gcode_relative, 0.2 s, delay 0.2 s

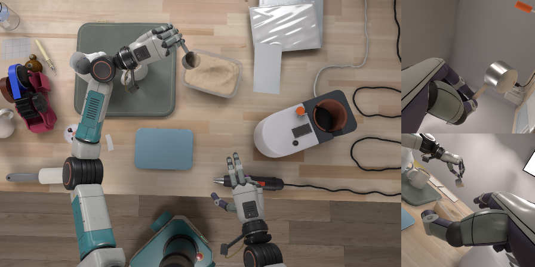R 448 169 1085, 26 42 -87, 46 73 50, 85, tips 82 26 99, 24 124 108, 4 129 114, -8 29 64, -16 31 56. L 603 565 1126, 89 -5 -45, -36 52 -77, 0, tips 15 -42 121, 20 -55 121, 3 -51 122, -12 -49 119, -28 -50 106. Camera 407 262 1957, 7 8 -99, 73 -69 0

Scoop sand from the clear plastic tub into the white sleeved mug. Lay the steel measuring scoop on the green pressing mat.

T1 G91 G1 X0.1 Y1.8 Z0.0 A0.0 B0.0 C0.1 S85.4
T2 G91 G1 X-19.5 Y12.3 Z19.6 A-0.6 B0.3 C5.3 S0.0
